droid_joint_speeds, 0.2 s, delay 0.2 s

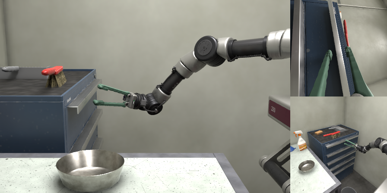R joints 43 89 20 54 98 79 -68, 777 -227 83, 81 53 26, -31 0 95, 48. Torso joints 193. Camera 608 1029 329, -1 -98 -20, -100 1 0

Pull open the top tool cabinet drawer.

[-0.05, 0.04, 0.01, -0.15, 0.00, -0.04, 0.10, 0.50, 0.000]
